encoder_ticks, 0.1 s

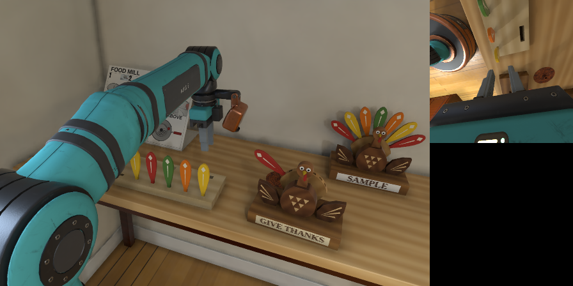R joints -10 -1 90 -5 91 91, 641 85 205, 2 -9 -100, 99 15 0, 30. Camera -8 -260 606, 79 39 -48, 46 -89 4
1932,2038,3070,1991,3082,3089,30

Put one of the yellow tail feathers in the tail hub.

1949,2025,3122,2046,3042,3073,30
